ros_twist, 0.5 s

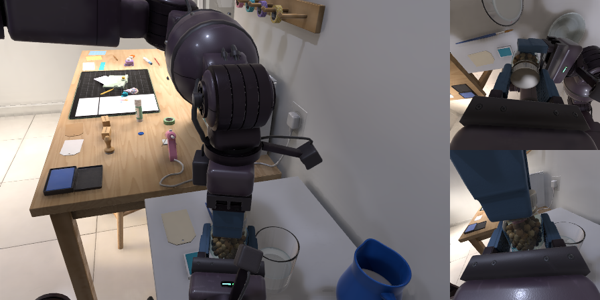R 493 -40 149, 31 94 13, 95 -31 -1, 54. L 489 -45 205, 1 0 -100, -36 -93 -1, 46. Camera 376 -355 507, 27 81 -52, 96 -29 5

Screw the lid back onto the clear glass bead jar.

right_twist: {linear: {x: 0.000, y: 0.000, z: 0.000}, angular: {x: 0.00, y: 0.00, z: 0.00}}
right_gripper: {position: 0.045}
left_twist: {linear: {x: 0.000, y: 0.000, z: 0.000}, angular: {x: 0.01, y: 0.00, z: -1.93}}
left_gripper: {position: 0.036}
